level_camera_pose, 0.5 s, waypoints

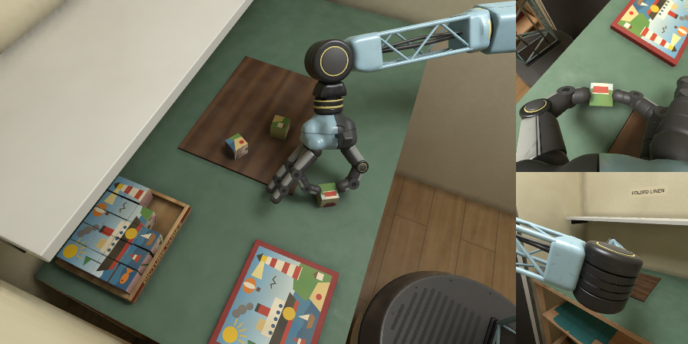R 165 698 394, 7 77 -64, -99 -3 -15, 34, tips 0 -30 158, 30 124 158, 0 27 160, -30 123 158. Camera 738, 1 84 54, 100 -1 0
R541674349507577436401497485034t500500500i500500500m500500500r500500500

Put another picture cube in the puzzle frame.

R541673349507577436401497485017t500502499i500487510m500497499r500489508
